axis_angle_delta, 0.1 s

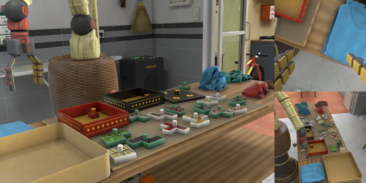R 152 -526 183, -2 1 -100, 1 -100 -1, 115. Base. Camera 1042 -1245 398, -47 85 -24, 88 47 -4

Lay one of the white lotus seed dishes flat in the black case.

position: 7.1 -1.1 -0.1; rotation: -0.22 -0.46 0.86 1.2; gripper: 7.5
